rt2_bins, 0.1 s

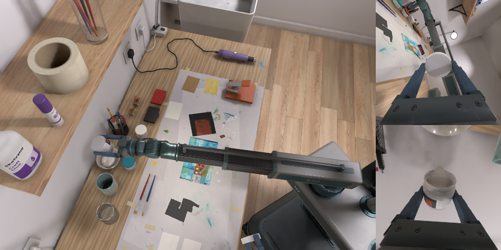R 810 -767 176, 77 -62 -16, 62 78 0, 66. L 486 -140 216, -26 -97 0, -25 7 97, 66. Camera 741 -158 1252, -25 -41 -88, -87 50 1

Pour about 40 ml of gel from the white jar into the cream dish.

0 130 127 110 140 143 129 76 128 128 128 128 128 128 78
